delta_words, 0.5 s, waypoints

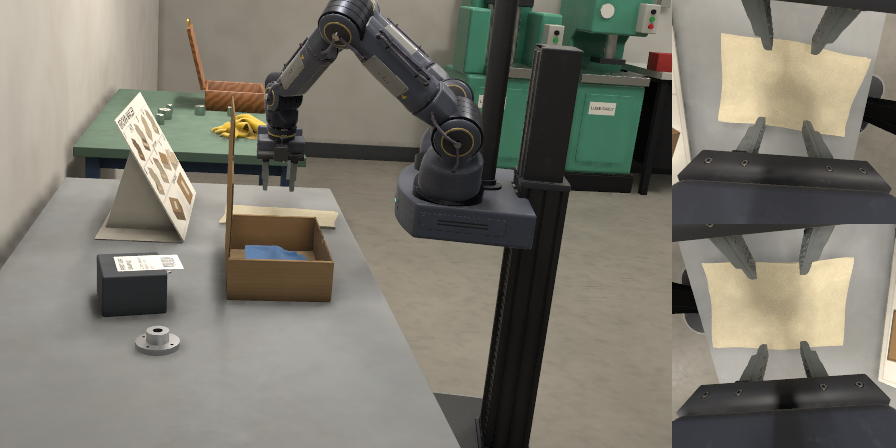R -110 495 2070, 2 99 -15, -100 0 -10, 46. L -100 496 1963, -1 99 13, 100 -1 9, 53. Base. Camera 1392, 2 28 96, 100 -8 0

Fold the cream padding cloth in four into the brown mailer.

R right 11 down 69 near 3 tipaway 1 cw 4 open 25 L right 5 down 67 near 7 cw 4 open 17 B500500500
